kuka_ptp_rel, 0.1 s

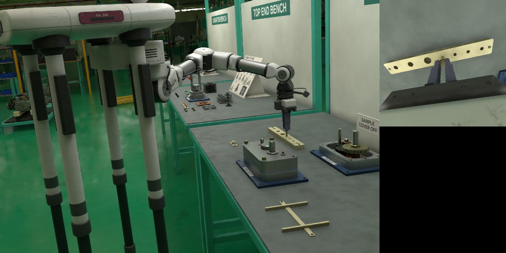R joints -27 102 102 95 78 77 -39, 751 -173 884, 0 0 -100, -43 -90 1, 12. Torso joints 631. Base. Camera -461 -1304 1309, 53 82 -23, 83 -56 -9

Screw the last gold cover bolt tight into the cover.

PTP_REL {A1 -0.27, A2 1.01, A3 -1.02, A4 0.09, A5 -1.03, A6 0.92, A7 0.17}
GRIP(0.4)
